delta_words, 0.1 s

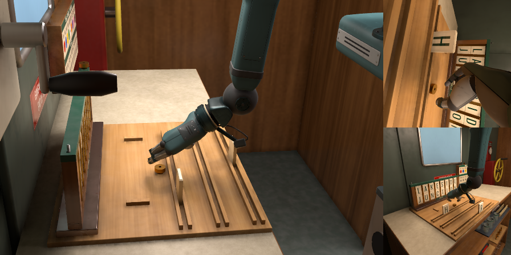R -57 539 963, -49 72 49, -70 0 -71, 22, tips 15 21 124, 15 73 125, 6 43 74. Base. Camera 597, 1 43 90, 100 -3 0

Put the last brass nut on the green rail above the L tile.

R left 2 down 18 near 1 tipaway 0 open 1t500500500i500500500m500500499 B500500500
